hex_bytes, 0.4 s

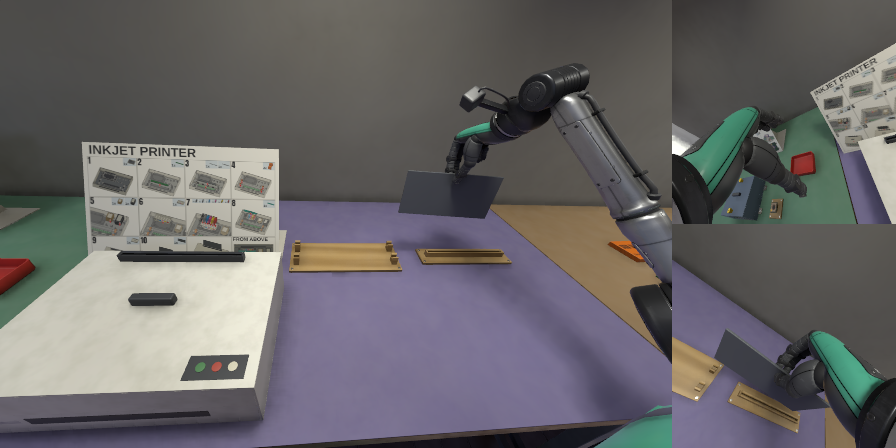R 281 195 508, -3 100 8, -7 -8 99, 0, tips 16 38 124, 23 52 125, 6 51 125, -10 43 56, -22 42 51. L -519 64 205, -12 94 32, 32 34 -89, 96, tips 15 12 123, 21 -106 124, 4 -106 125, -13 -107 122, -28 -104 102. Base. Camera 439, 3 56 83, 100 -6 0

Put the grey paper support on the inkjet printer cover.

CA880E80A800800800FFF800800800800800800800800800800800800800800800800800800800800800000800800800800800800800800800800800800800800800800800800
